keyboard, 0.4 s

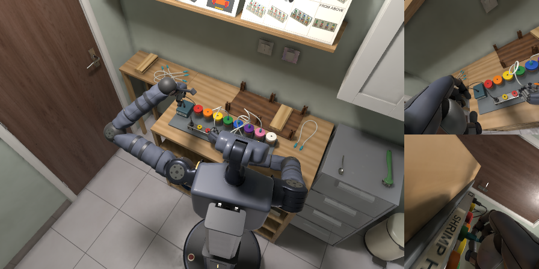R 53 1263 935, 21 17 96, -98 -1 22, 0, tips 16 37 105, 19 57 108, 6 43 65, -10 40 58, -21 41 53. L -120 952 882, -1 100 0, -25 0 -97, 15, tips 17 -26 106, 17 -68 108, 7 -44 74, -10 -41 66, -21 -39 60. Base. Camera 2204, -2 81 58, 100 3 0

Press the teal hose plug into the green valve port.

R> d2 f6 w1 thumb 0 0 1 index 0 -1 0 middle 0 1 -2 L> x1
